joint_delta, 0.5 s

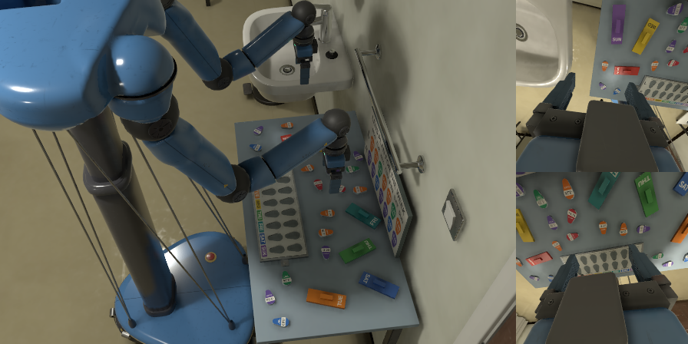R joints -24 18 86 0 -104 24, 504 -24 196, 0 0 -100, 0 -100 0, 94. L joints 24 16 99 0 -115 -24, 481 391 245, 0 0 -100, 0 -100 0, 94. Torso joints 805. Base. Camera 243 -975 1440, 3 62 -78, 99 -10 -4

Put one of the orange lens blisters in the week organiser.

R501502505500493499500 L499502503500495501500 T481 B500500500
